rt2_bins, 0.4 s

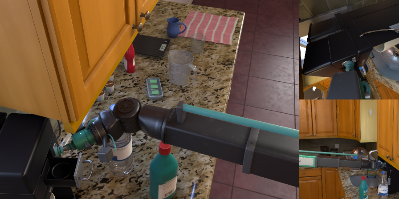R 960 -13 283, 74 64 -21, -18 -11 -98, 40. Camera 640 349 867, 18 -70 -69, -97 -25 0

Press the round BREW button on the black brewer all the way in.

0 103 112 133 128 128 119 0
